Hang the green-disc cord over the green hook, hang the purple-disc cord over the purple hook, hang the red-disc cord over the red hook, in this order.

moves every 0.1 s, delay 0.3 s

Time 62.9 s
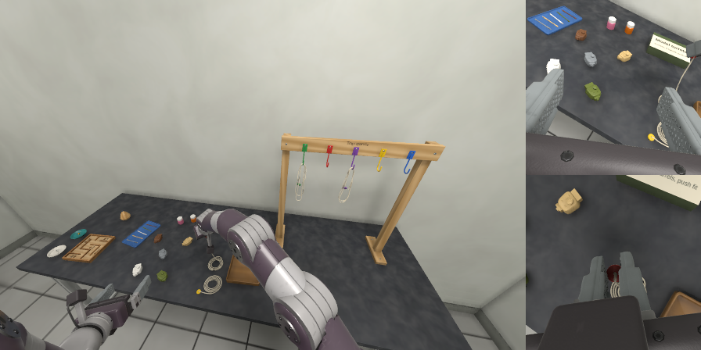C531 R439657393466580550586504551016e502576318 L399641325483540590598494521094e431554260 E490531

R576427523520512510500
R569440514517511507500
R553458508512508504500
R529478504507505502500
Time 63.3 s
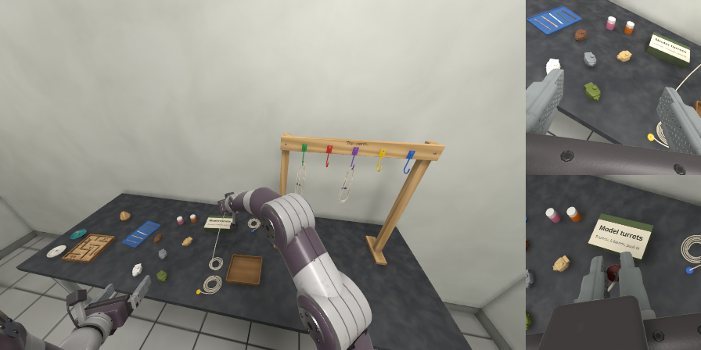C531 R467625408461557572591510541016e521558311 L399641325483540590598494521094e430554260 E490531

R511493501
R502499500
hold
hold
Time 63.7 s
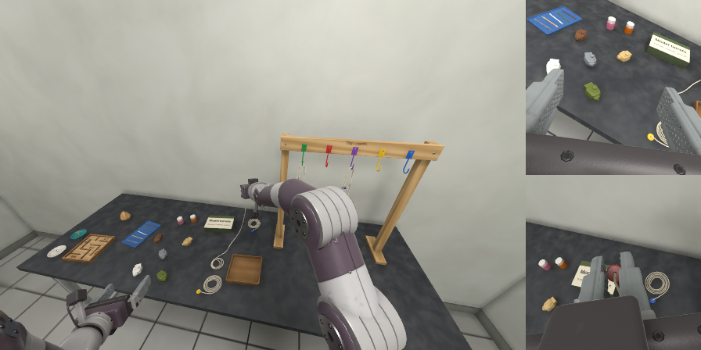C531 R485610411466543584594509533016e527553306 L399641325483540590598494521094e430554260 E490531

hold
R506495499501501500500
R523482499505504501500
R549462496512508503500
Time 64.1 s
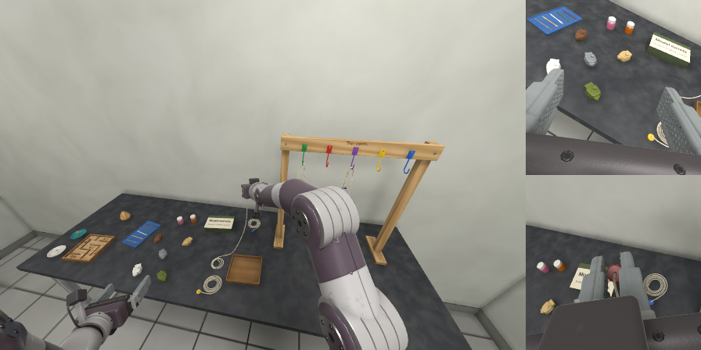C531 R485610411466543584594509533016e527553306 L399641325483540590598494521094e430554260 E490531

R575444489519513503500
R596434478523518502500
R606432465525523500500
R603438452525525497500
